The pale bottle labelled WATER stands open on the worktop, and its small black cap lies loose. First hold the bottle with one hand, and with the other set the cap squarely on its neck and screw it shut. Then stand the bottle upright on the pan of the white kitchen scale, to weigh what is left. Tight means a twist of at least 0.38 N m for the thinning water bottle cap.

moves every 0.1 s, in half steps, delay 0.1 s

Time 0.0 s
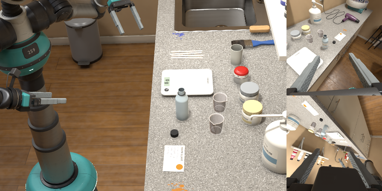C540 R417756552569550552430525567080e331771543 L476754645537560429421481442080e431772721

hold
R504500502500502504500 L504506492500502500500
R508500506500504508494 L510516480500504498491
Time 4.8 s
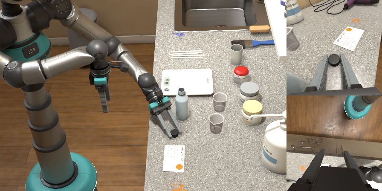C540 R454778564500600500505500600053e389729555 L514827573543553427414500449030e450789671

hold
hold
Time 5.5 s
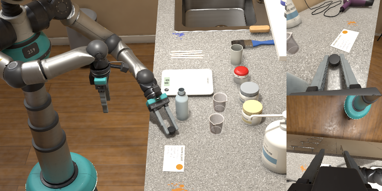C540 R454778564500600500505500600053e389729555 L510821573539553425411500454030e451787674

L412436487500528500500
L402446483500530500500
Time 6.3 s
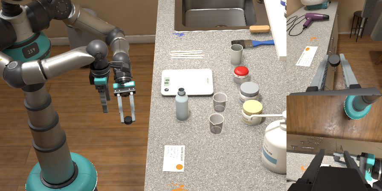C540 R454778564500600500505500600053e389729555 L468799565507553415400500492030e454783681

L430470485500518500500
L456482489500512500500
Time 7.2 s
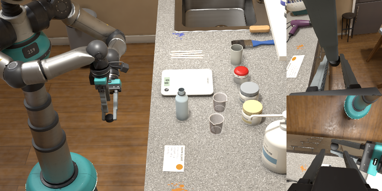C540 R454778564500600500505500600050e389730555 L455793562497553415400500504030e455784676

R500550502
R500554502
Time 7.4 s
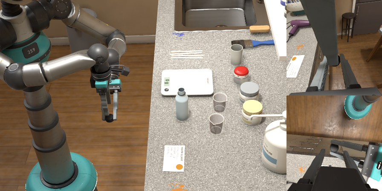C540 R455783565500600500505500600050e389731555 L455793562497553415400500504030e455784676

R500548500
R500540500
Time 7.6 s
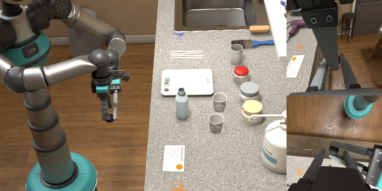C540 R455789565500600500505500600050e389735554 L455793562497553415400500504030e455784676

R502526498
R500516500
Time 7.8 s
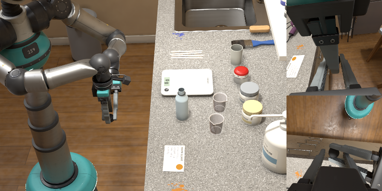C540 R455793565500600500505500600050e388737554 L455793562497553415400500504030e455784676

hold
hold
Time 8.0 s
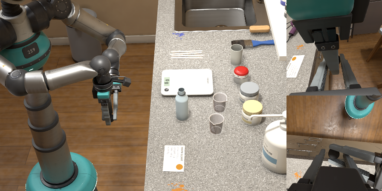C540 R455794565500600500505500600050e388738554 L455793562497553415400500504030e455784676

hold
R500500500500500500460
R500500500500500500460
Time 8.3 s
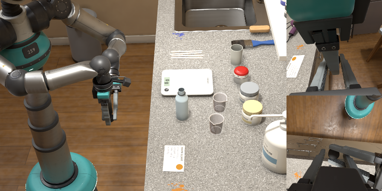C540 R455794565500600500505500600050e388738554 L455793562497553415400500504030e455784676

R500500500500500500460
R500500500500500500461
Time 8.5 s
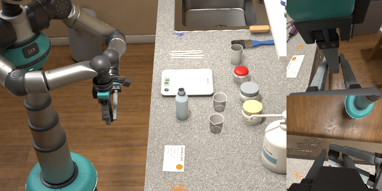C540 R455794565500600500505500600039e388738554 L455793562497553415400500504030e455784676

hold
hold
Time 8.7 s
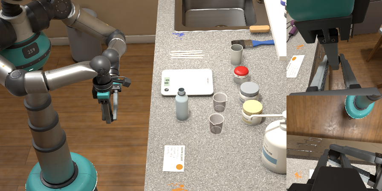C540 R455794565500600500505500600030e388738554 L455793562497553415400500504030e455784676

hold
hold
L500500498500502500516
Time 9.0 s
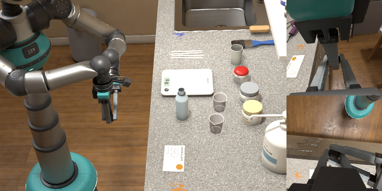C540 R455794565500600500505500600029e388738554 L455793562497553415400500504030e455784677

hold
hold
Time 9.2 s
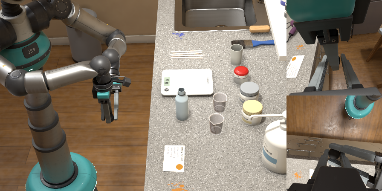C540 R455794565500600500505500600029e388738554 L455793562496553415400500504039e455783676

hold
R500484498 L500506506500500500507
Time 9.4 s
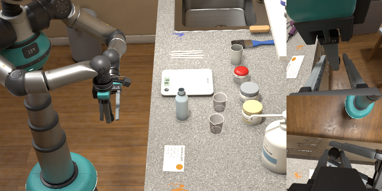C540 R455794565500600500505500600029e388738554 L455793562496553415400500505046e455783676

R500454498 L500518516
R500436500 L510526530500496500507
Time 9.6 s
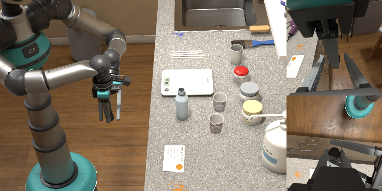C540 R455792565500600500505500600029e388737554 L455794563496553415400500505053e455783677

R500438502 L525528546498492500500e495488560
R500458502500476502500 L547526561496486500504e495478574
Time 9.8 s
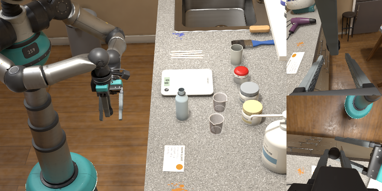C540 R455784565500600500505500600029e389734554 L456797567498553415400500503060e454783681

R500480500500436502500 L567520569496478500500e491472580
R500496500500408500500 L577514573496474500503
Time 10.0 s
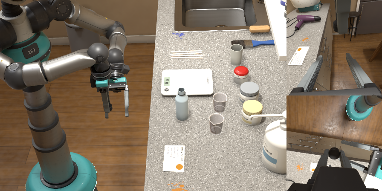C540 R455781565500600500491500600029e389731555 L462800574503552414400500496064e453781689

R500500498500398500500 L581512575496474498500
R500500500500394502500 L585514577496472498504
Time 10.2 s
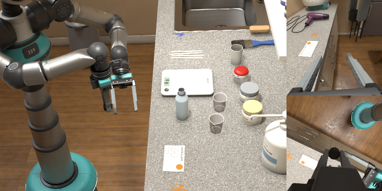C540 R455780565500600500457500590029e389731555 L470801582512550414401500487067e452778697

R500500502498394502500 L585514577496472498500
R500500500498394500500 L585514577496472498503
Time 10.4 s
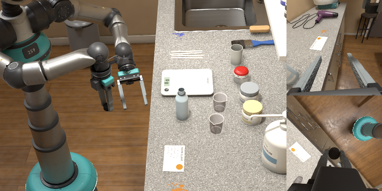C540 R455780565500600500426500567029e389730555 L479802590521549415403501477071e450774704

R500500498500398500500 L581512575496474498500
R500500498500396502500 L583514577496472500504
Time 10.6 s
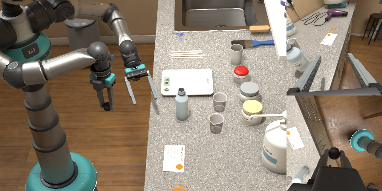C540 R455780565500600500406501534029e389730555 L488804598529548417405501467074e448771710

R500502500500394502500 L585514579496472500500
R500500502500396502500 L583512565496474498500e486498514
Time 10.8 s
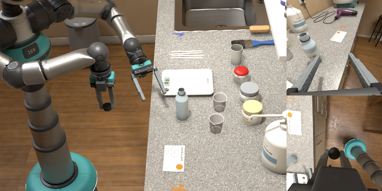C540 R455780565500600500400500496029e389730555 L497805606537546420409500458078e445769713

R500500500500396502500 L581510539496478498500e500506494
R500500500500394500500 L568508511498484498500e512514478
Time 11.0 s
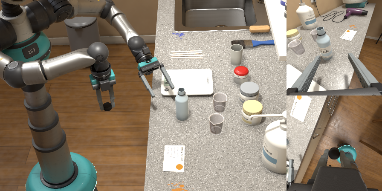C540 R455780565500600500409500460029e389730555 L506806613545545423413500450078e443769715

R500500500500396500500 L544504487
R500500500500396500500 L520500480500498500500
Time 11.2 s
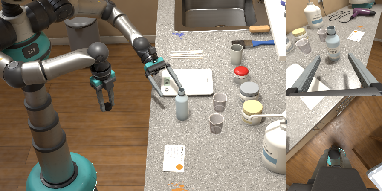C540 R455780565500600500431500428029e389729555 L513807613549544424416500446078e445769713

R500500500498394502500
R500500500498418502500 L500502498
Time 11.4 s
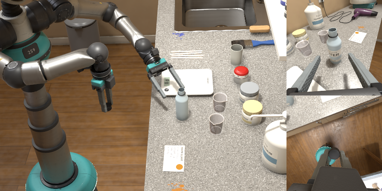C540 R455780565500600500463500407029e389729554 L515807611549544424416500446078e447770711

R500500500500460500500
hold
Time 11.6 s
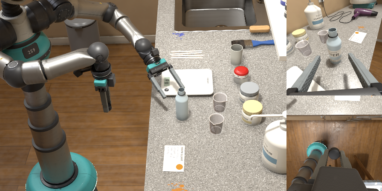C540 R455780565500600500488500401029e389729555 L515807611549544425416500446078e447771711

R500500500
L500500500
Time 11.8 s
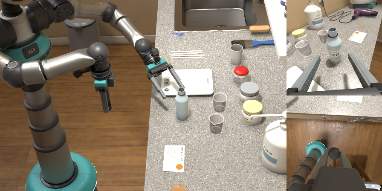C540 R455780565500600500490500400029e389729554 L514807611549544425416500446078e447771710

L504504492
L514512474
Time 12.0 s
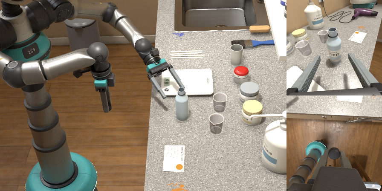C540 R455780565500600500490500400029e389729554 L515807611549544425416500446078e447771710

L529518456
L539524441
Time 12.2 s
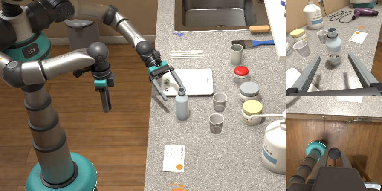C540 R455780565500600500490500401029e389729554 L517809607549544425416500446078e448772708

L539522437500500500495
L533514444
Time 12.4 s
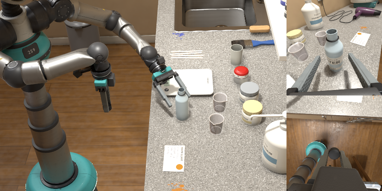C540 R455780565500600500490500401029e389729554 L521811600549544425416500446076e451775701

L525508460
L514504476
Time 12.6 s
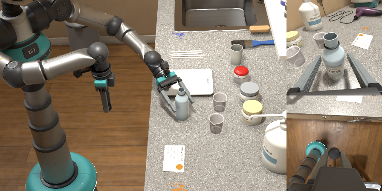C540 R455780565500600500490500401029e389729554 L524813595549544425416500446073e453778694

L508502488
hold
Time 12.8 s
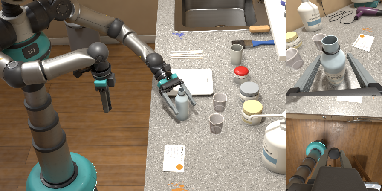C540 R455780565500600500490500401029e389729554 L526813593549544425416500446073e454779691

L500500500500500500497
L498500500500500500460
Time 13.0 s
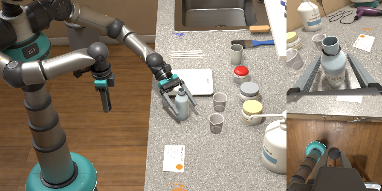C540 R455780565500600500490500401029e389729554 L526813593549544425416500446072e455779690

L500500500500500500460
L500500500500500500460
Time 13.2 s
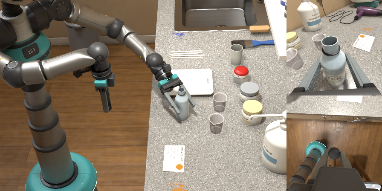C540 R455780565500600500490500401029e389729554 L526813593549544425416500446056e455779690

L502500500500500500460
L500500500500500500490
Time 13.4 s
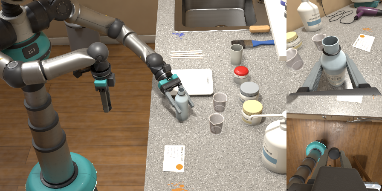C540 R455780565500600500490500401029e389729554 L526813593549544425416500446050e455779690

L500500500500500500490
L500500500500500500490
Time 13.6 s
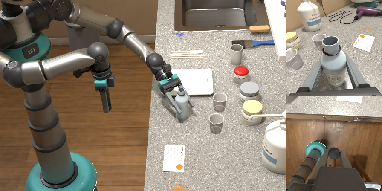C540 R455780565500600500490500401029e389729554 L526813593549544425416500446050e455779690

hold
hold
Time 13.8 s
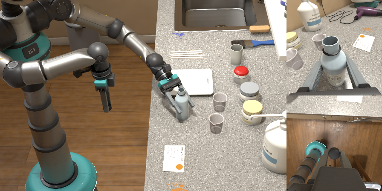C540 R455780565500600500490500401029e389729554 L526813593549544425416500446050e455779690

hold
hold
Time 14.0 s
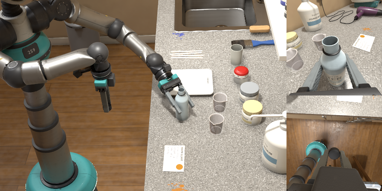C540 R455780565500600500490500401029e389729554 L526813593549544425416500446050e455779690

L496490498500504500500
L488480494500508500500
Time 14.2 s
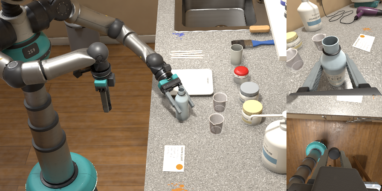C540 R455780565500600500490500401029e389729554 L526813593549544425416500446050e455779690

L470464484498514500500
L446462471500518500500
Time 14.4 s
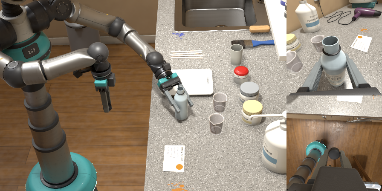C540 R455780565500600500490500401029e389729554 L524811592546544423414500449050e456777691

L423472459500522498500
L405488451500522500500e496504502
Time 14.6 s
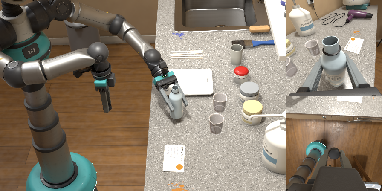C540 R455780565500600500490500401029e389729554 L517807588540544420411500455050e456775692

L397498449500522500500
L395498447500522500500
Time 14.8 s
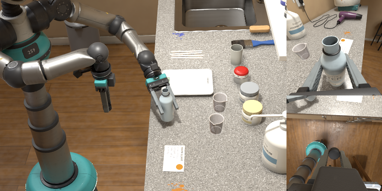C540 R455780565500600500490500401029e389729554 L507806583534544417407500463050e456776692

L395498447500524500500
L397498447500524500500
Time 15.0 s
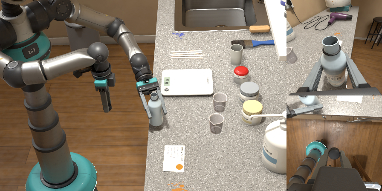C540 R455780565500600500490500401029e389729554 L495806577527544414404500470050e454778691

L397498449500524500500
L397498449500522500500
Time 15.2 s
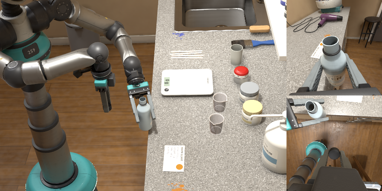C540 R455780565500600500490500401029e389729554 L484806571519544412402500479050e453781689

L397498449500522500500
L403496451500522502500
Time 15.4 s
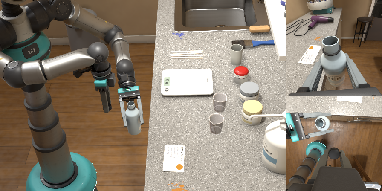C540 R455780565500600500490500401029e389729554 L473806566512544411401501487050e452784686

L417494459500522502500
L432492469500520500500
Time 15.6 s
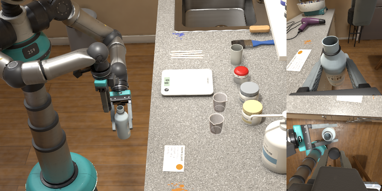C540 R455780565500600500490500401029e389729554 L463805561504544410400500495050e450787681

L454492479500514500500e506498482
L472494488500508500500e506498490
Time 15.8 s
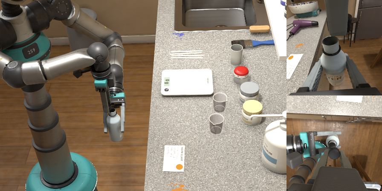C540 R455780565500600500490500401029e389729554 L457805558498544410400500502050e450787678

L488498494
L494500498500502500500
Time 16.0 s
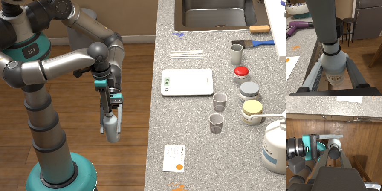C540 R455780565500600500490500401029e389729554 L454804557496544410400500504050e451787677

hold
hold
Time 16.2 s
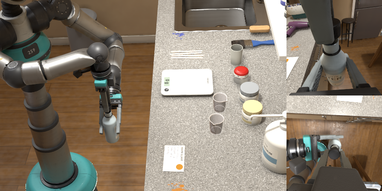C540 R455780565500600500490500401029e389729554 L454804557496544410400500505050e451787677

R500506498
R500512498
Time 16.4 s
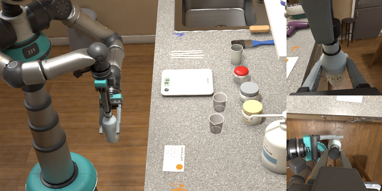C540 R455780565500600500490500401029e389729554 L454804557496544410400500505050e451787677

R498516498
R498516498
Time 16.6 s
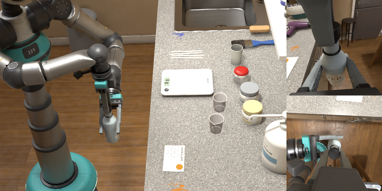C540 R455782564500600500490500401029e389730554 L454804557496544410400500505050e451787677

R500516498
R500516500
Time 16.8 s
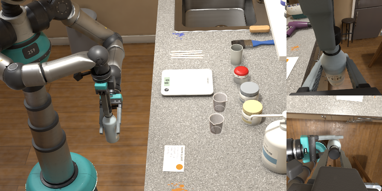C540 R455784564500600500490500401029e388731554 L454804557496544410400500504050e451787677

R500514500
R500508500500502500500
